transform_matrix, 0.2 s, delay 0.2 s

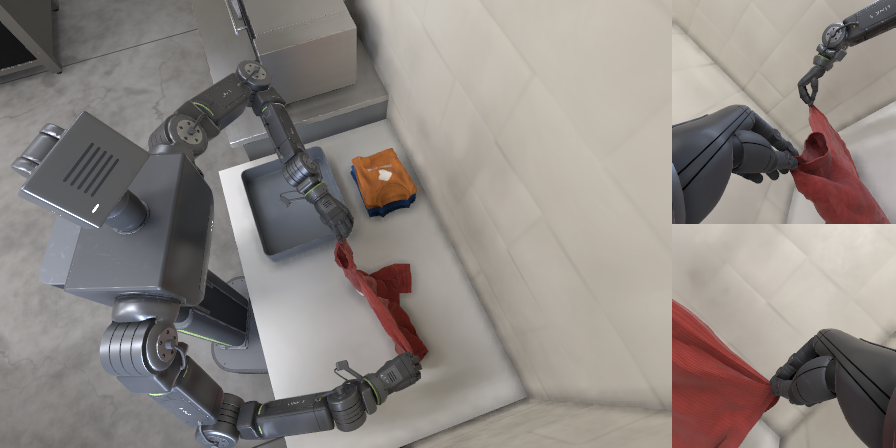R 569 -221 265, 48 27 -83, 72 41 56, 0, tips 13 37 104, 17 42 105, 3 41 107, -10 38 103, -23 40 92. L 413 74 310, 32 -41 -86, -52 68 -52, 0, tips 14 -38 105, 19 -45 106, 2 -39 106, -10 -38 102, -23 -40 91. Base. Camera 441 -277 1208, -4 40 -92, 100 -1 -5
right matrix: -0.493 0.723 0.484 0.569 0.870 0.411 0.273 -0.221 -0.002 0.556 -0.831 0.265; gripper: 0.000; thumb: 0.013 0.037 0.104; index: 0.017 0.042 0.105; middle: 0.003 0.041 0.107; ring: -0.010 0.038 0.103; little: -0.023 0.040 0.092
left matrix: -0.792 -0.521 0.319 0.413 -0.611 0.678 -0.408 0.074 -0.003 -0.518 -0.855 0.310; gripper: 0.000; thumb: 0.014 -0.038 0.105; index: 0.019 -0.045 0.106; middle: 0.002 -0.039 0.106; ring: -0.010 -0.038 0.102; little: -0.023 -0.040 0.091
base: 0.000 0.000 0.000

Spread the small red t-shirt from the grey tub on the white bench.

right matrix: -0.489 0.749 0.448 0.534 0.872 0.420 0.251 -0.239 0.000 0.513 -0.858 0.228; thumb: 0.015 0.059 0.094; index: 0.016 0.027 0.099; middle: 0.004 0.032 0.102; ring: -0.010 0.039 0.103
left matrix: -0.806 -0.504 0.311 0.378 -0.592 0.684 -0.425 0.055 0.001 -0.526 -0.850 0.273; thumb: 0.016 -0.064 0.093; index: 0.016 -0.028 0.099; middle: 0.004 -0.032 0.102; little: -0.023 -0.041 0.091
